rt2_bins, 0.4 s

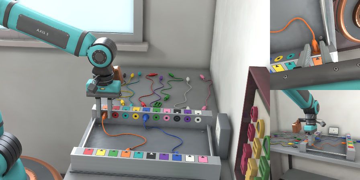R 488 -22 53, 0 0 -100, -100 1 0, 24. Camera 710 -1123 651, -10 91 -41, 99 11 0

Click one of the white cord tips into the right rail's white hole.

0 166 142 161 128 128 130 192
